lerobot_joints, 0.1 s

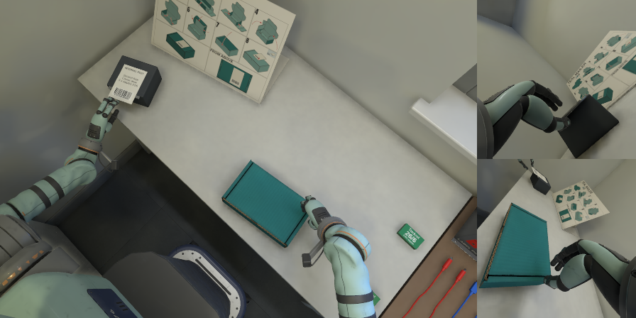R joints 42 40 -43 98 81 -71 9, 482 -93 130, 1 1 -100, 50 86 2, 20, tips 12 23 104, 17 56 105, 3 55 105. L joints -24 35 -2 91 51 47 -37, 348 516 81, 82 35 -45, -42 -17 -89, 24, tips 13 -21 105, 17 -58 106, 4 -57 105. Torso joints 311. Base. Camera 262 -49 1058, 21 19 -96, 69 -73 1
{"right_j1.pos": 42.3, "right_j2.pos": 39.6, "right_j3.pos": -42.7, "right_j4.pos": 97.9, "right_j5.pos": 81.5, "right_j6.pos": -71.3, "right_j7.pos": 8.8, "right_grip.pos": 24, "right_thumb_x.pos": 12.3, "right_thumb_y.pos": 23.3, "right_thumb_z.pos": 104.5, "right_index_x.pos": 17.3, "right_index_y.pos": 55.7, "right_index_z.pos": 104.8, "right_middle_x.pos": 3.3, "right_middle_y.pos": 55.4, "right_middle_z.pos": 105.0, "left_j1.pos": -24.1, "left_j2.pos": 35.3, "left_j3.pos": -2.0, "left_j4.pos": 91.1, "left_j5.pos": 51.2, "left_j6.pos": 47.4, "left_j7.pos": -37.3, "left_grip.pos": 30, "left_thumb_x.pos": 12.9, "left_thumb_y.pos": -21.1, "left_thumb_z.pos": 104.8, "left_index_x.pos": 17.4, "left_index_y.pos": -57.7, "left_index_z.pos": 105.7, "left_middle_x.pos": 3.8, "left_middle_y.pos": -57.5, "left_middle_z.pos": 105.1, "t1.pos": 311.2, "forward.pos": 0.0, "left.pos": 0.0, "turn_left.pos": 0.0}

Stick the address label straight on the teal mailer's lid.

{"right_j1.pos": 42.3, "right_j2.pos": 39.6, "right_j3.pos": -42.7, "right_j4.pos": 97.9, "right_j5.pos": 81.5, "right_j6.pos": -71.2, "right_j7.pos": 8.8, "right_grip.pos": 25, "right_thumb_x.pos": 12.4, "right_thumb_y.pos": 22.9, "right_thumb_z.pos": 104.6, "right_index_x.pos": 17.3, "right_index_y.pos": 55.8, "right_index_z.pos": 104.8, "right_middle_x.pos": 3.3, "right_middle_y.pos": 55.5, "right_middle_z.pos": 105.1, "left_j1.pos": -20.2, "left_j2.pos": 36.1, "left_j3.pos": -1.9, "left_j4.pos": 87.7, "left_j5.pos": 52.3, "left_j6.pos": 45.8, "left_j7.pos": -36.5, "left_grip.pos": 30, "left_thumb_x.pos": 13.0, "left_thumb_y.pos": -21.1, "left_thumb_z.pos": 104.8, "left_index_x.pos": 17.4, "left_index_y.pos": -57.6, "left_index_z.pos": 105.7, "left_middle_x.pos": 3.8, "left_middle_y.pos": -57.0, "left_middle_z.pos": 105.2, "t1.pos": 311.2, "forward.pos": 0.1, "left.pos": 0.0, "turn_left.pos": 0.0}
